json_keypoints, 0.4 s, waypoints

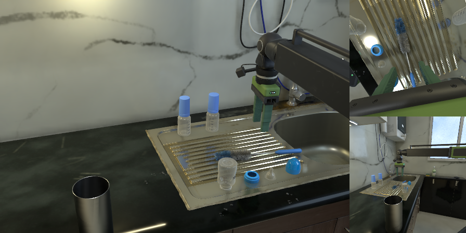R 735 577 129, 0 0 -100, 82 58 0, 58. Camera -302 376 667, 80 39 -45, 44 -90 0
{"arm": {"points": [734.4, 577.5, 249.4, 702.6, 554.8, 129.4, 766.6, 600.1, 129.5]}}

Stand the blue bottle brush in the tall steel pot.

{"arm": {"points": [734.1, 577.4, 143.3, 702.4, 554.7, 23.2, 766.4, 600.0, 23.3]}}
